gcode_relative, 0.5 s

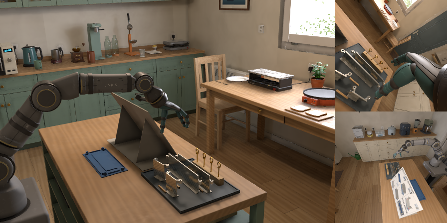R 653 -73 255, 2 -11 -99, 100 0 2, 81, tips 13 -10 103, 18 89 104, 3 90 105. Base. Camera 66 -1125 716, 45 84 -31, 87 -48 -4

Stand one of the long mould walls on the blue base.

G91 G1 X29.0 Y15.7 Z-51.2 A4.0 B-0.8 C-0.5 S80.6
